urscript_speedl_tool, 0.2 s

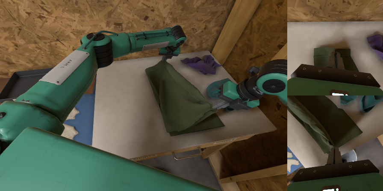R 291 429 284, -23 95 20, 92 28 -28, 2. L 130 490 683, -12 90 42, 99 12 3, 6. Base. Head 17 52. Camera 736, 0 79 62, 100 0 0

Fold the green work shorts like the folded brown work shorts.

speedl(in_tool([0.043, 0.131, 0.071, 0.05, 0.01, 0.27]), a=5) # right
rq_move(255) # right
speedl(in_tool([-0.013, 0.072, 0.050, -0.02, 0.06, 0.06]), a=5) # left
rq_move(238) # left
set_base([0.000, 0.000, 0.00])
set_head([0.00, 0.00])
